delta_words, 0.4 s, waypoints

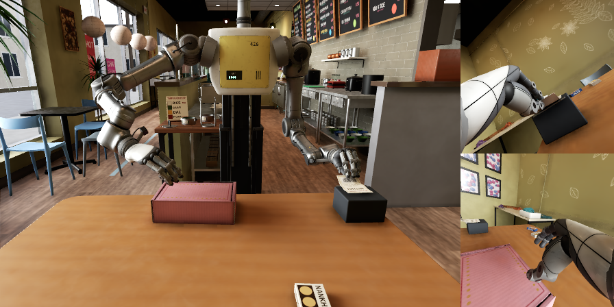R -172 300 788, 62 78 -2, 50 -42 -76, 63, tips 12 12 134, 25 91 135, 7 90 135, -11 92 131. L 408 344 922, 3 50 -86, 0 86 50, 0, tips 17 -42 134, 24 -54 136, 6 -55 135, -11 -51 130. Base. Camera 1193, 0 28 96, 100 0 0

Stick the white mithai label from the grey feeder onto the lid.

R right 1t499499500i500501500m500500500r500500500 L left 1 up 41 away 32 tipaway 1t500491497i499507497m500504498r500501500 B500500500
